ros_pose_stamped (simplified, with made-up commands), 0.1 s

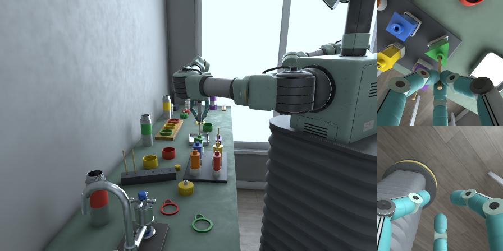R 416 -255 210, -1 0 -100, -38 -93 0, 31, tips 0 -24 147, 20 12 146, -20 12 146. L 603 123 199, 0 0 -100, 90 44 0, 2, tips 0 8 147, 8 -4 146, -8 -4 146. Base. Camera -372 778 546, 81 -50 -31, -53 -85 -2
right_pose: {position: {x: 0.4155, y: -0.2553, z: 0.2096}, orientation: {x: 0.982, y: -0.191, z: -0.004, w: 0.000}}
right_gripper: {position: 0.0307}
right_thumb: {thumb_x: 0.0000, thumb_y: -0.0238, thumb_z: 0.1468}
right_index: {index_x: 0.0201, index_y: 0.0118, index_z: 0.1464}
right_middle: {middle_x: -0.0197, middle_y: 0.0118, middle_z: 0.1462}
left_pose: {position: {x: 0.6031, y: 0.1226, z: 0.1985}, orientation: {x: 0.530, y: 0.848, z: 0.001, w: 0.001}}
left_gripper: {position: 0.0016}
left_thumb: {thumb_x: 0.0000, thumb_y: 0.0081, thumb_z: 0.1465}
left_index: {index_x: 0.0082, index_y: -0.0044, index_z: 0.1463}
left_middle: {middle_x: -0.0079, middle_y: -0.0043, middle_z: 0.1464}
base: {forward: 0.0000, left: 0.0000, turn_left: 0.000}

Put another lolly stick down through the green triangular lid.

right_pose: {position: {x: 0.4155, y: -0.2553, z: 0.2095}, orientation: {x: 0.982, y: -0.191, z: -0.004, w: 0.001}}
right_gripper: {position: 0.0303}
right_index: {index_x: 0.0201, index_y: 0.0116, index_z: 0.1456}
right_middle: {middle_x: -0.0199, middle_y: 0.0116, middle_z: 0.1463}
left_pose: {position: {x: 0.6026, y: 0.1226, z: 0.1638}, orientation: {x: 0.530, y: 0.848, z: 0.001, w: 0.001}}
left_gripper: {position: 0.0000}
left_thumb: {thumb_x: 0.0000, thumb_y: 0.0024, thumb_z: 0.1437}
left_index: {index_x: 0.0008, index_y: -0.0001, index_z: 0.1418}
left_middle: {middle_x: -0.0005, middle_y: 0.0001, middle_z: 0.1419}
base: {forward: 0.0000, left: -0.0001, turn_left: 0.000}
